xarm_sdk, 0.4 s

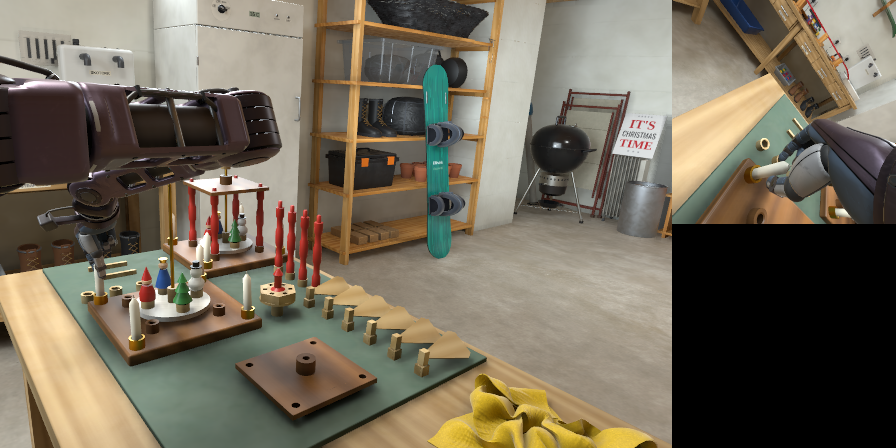R 427 73 92, 15 -10 -98, 51 86 -1, 13, tips 13 22 104, 13 57 106, 5 36 62, -8 34 56, -18 32 49. Base. Camera -209 -584 422, 91 32 -26, 34 -94 6
arm.set_servo_cartesian([427.4, 72.5, 91.8, -179.6, 10.1, 149.7])
arm.set_gripper_position(132)
arm.move_thumb(13.1, 21.6, 104.4)
arm.move_index(12.7, 57.1, 105.7)
arm.move_middle(5.1, 36.4, 62.1)
arm.move_ring(-8.1, 33.8, 55.6)
arm.move_little(-17.8, 32.2, 49.5)
base.move(0.0, 0.0, 0.0)

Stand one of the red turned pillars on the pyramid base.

arm.set_servo_cartesian([441.2, 61.8, 145.5, -179.6, 7.9, 145.3])
arm.set_gripper_position(192)
arm.move_thumb(13.1, 17.9, 104.4)
arm.move_index(12.7, 60.7, 105.7)
arm.move_middle(4.7, 36.1, 61.9)
arm.move_ring(-8.2, 34.2, 54.9)
arm.move_little(-17.6, 32.3, 49.4)
base.move(0.0, 0.2, 0.0)
